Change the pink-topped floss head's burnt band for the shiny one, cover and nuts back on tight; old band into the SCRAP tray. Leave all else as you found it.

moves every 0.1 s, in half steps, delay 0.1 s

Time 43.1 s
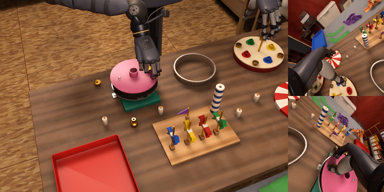C549 R502683439500600500535500406036t530518625i524569625m506569625r490541566l478539560e415629486 L592647453500600500464500593096t515512623i521394624m504394625r487393622l472396602e629633532

R481502557t490509498 L494500495
R536500560t498503499e516484490
R575498543t500500501 L507500503
R586500513i501493499 L509500504
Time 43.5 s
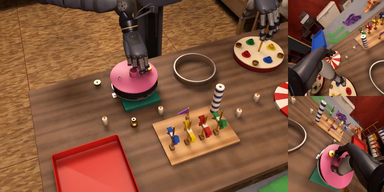C549 R495684446500600499533499406032t513525624i522576626m507569625r490541566l478539560e409631492 L590647452500600500464500593096t515512623i521394624m504394625r487393622l472396602e629633531

R569500479t501499500i500488499
R512498448i500497500m500493499 L504498506
R456500436i500500501m500498500 L494498499
R423502461i500501500e448512538
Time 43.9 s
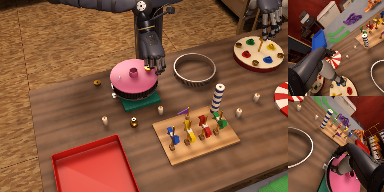C549 R508683442499600500535500406029t515524624i523568625m507569625r490541566l478539560e419628484 L592647453500600500464500593096t515512623i521394624m504394625r487393622l472396602e629633532

R416502497t492503500i500501500m500501500e438516549
R440502530t487509500
R491502559t494507499
R544500557t498502500 L503502499
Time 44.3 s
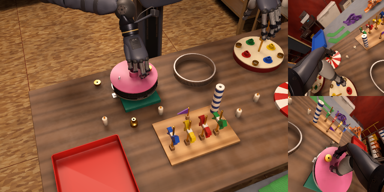C549 R493684441500600500535500406031t516523625i523569625m506569625r490541566l478539560e409631492 L591646452500600500464500593096t515512623i521394624m504394625r487393622l472396602e629633532

R579498538t499500500
R584500507i502491499
R558502474i501491499m501492499e554482463 L506500505
R501498444i500498500m500496499e515494491
